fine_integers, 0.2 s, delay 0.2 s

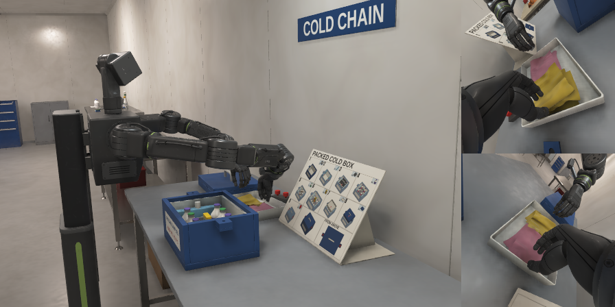R 573 -155 88, -1 1 -100, -11 99 1, 22, tips 13 22 104, 17 57 105, 3 57 106, -10 57 102, -24 58 92. L 555 85 85, 0 0 -100, -33 94 0, 22, tips 13 -22 105, 18 -57 105, 3 -56 106, -11 -57 102, -23 -59 92. Base. Camera -74 -1621 563, 33 93 -18, 94 -34 -4
57310,-15476,8774,1724,-31319,-107,2196,1288,2213,10425,1738,5672,10487,349,5666,10571,-1045,5666,10247,-2354,5844,9205,55498,8497,8509,5297,-30928,10,2196,1252,-2192,10456,1784,-5650,10538,347,-5645,10557,-1094,-5739,10218,-2347,-5867,9166,0,0,0

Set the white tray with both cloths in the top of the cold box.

57538,-15489,7736,1725,-31331,-85,2203,1300,2180,10431,1735,5691,10491,351,5659,10574,-1047,5659,10249,-2347,5829,9203,54720,9844,7786,1671,-31340,70,2148,1270,-2229,10453,1782,-5656,10537,348,-5651,10554,-1093,-5745,10215,-2344,-5884,9168,11,0,0
